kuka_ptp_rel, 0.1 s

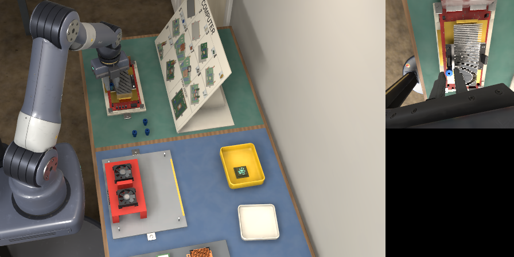R joints -56 39 91 0 50 -49, 307 368 878, 0 0 -100, 97 25 0, 20. Torso joints 484. Base. Camera 236 -845 2269, 17 57 -80, 98 -21 6

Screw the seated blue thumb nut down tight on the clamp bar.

PTP_REL {A1 0.03, A2 0.17, A3 -0.32, A4 -0.03, A5 0.20, A6 -12.81}
